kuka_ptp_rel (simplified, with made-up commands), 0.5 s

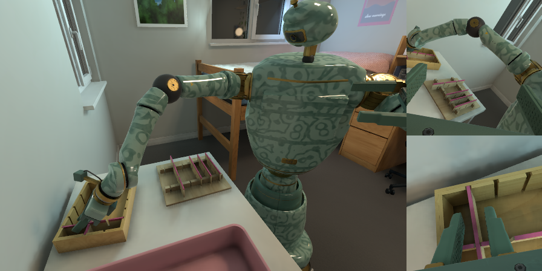R joints -64 140 16 63 85 -44 -58, 620 -616 55, 32 -63 -71, -89 -45 0, 26. L joints 67 36 -29 113 -74 75 -40, 432 51 409, -19 -98 -7, -95 16 28, 110. Torso joints 242. Base. Camera 892 -161 520, -86 -25 -44, -27 96 -1

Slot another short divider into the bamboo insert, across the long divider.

R: PTP_REL {A1 28.79, A2 -11.48, A3 -11.02, A4 31.75, A5 -20.77, A6 -4.21, A7 4.75}
